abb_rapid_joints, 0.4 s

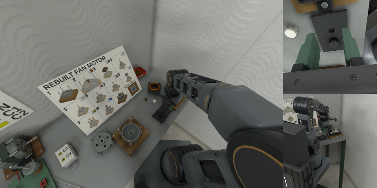R joints -8 -13 135 0 58 48, 328 36 74, 1 0 -100, -64 -77 0, 38. Torso joints 350. Base. Camera 15 169 551, 62 2 -79, 4 -100 0
MoveAbsJ [-7.9,-13.4,134.9,-0.3,57.9,47.9], vmax, fine, tool0;
g_MoveTo 37.8;
Set_torso [350.0];
Set_base [0.0,0.0,0.0];

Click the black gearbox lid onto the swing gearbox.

MoveAbsJ [-15.7,-15.9,143.0,0.0,52.6,55.6], vmax, fine, tool0;
Set_base [0.2,0.0,0.0];
